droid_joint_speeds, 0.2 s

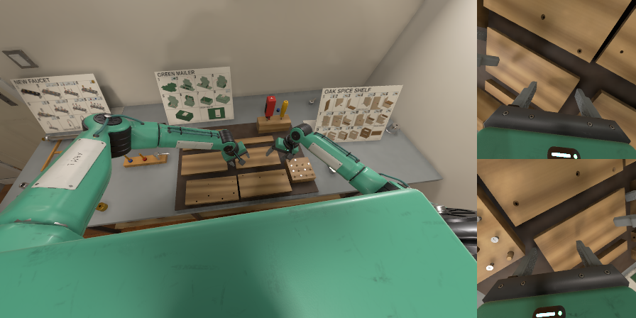R joints 21 42 -37 95 61 -74 43, 546 -274 46, 9 33 -94, 26 90 34, 80. L joints 74 9 -115 81 74 -42 95, 551 -86 47, 9 -32 -94, -23 92 -33, 80. Torso joints 846. Base. Head -9 58. Camera 124 -12 761, 52 -8 -85, -15 -99 0

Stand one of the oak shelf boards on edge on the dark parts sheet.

[0.01, -0.04, -0.02, -0.02, -0.03, 0.00, 0.02, 0.27, -0.03, -0.05, 0.01, -0.06, 0.00, -0.01, 0.00, 0.27, 0.000, 0.000, 0.000, 0.00, 0.00, 0.00]
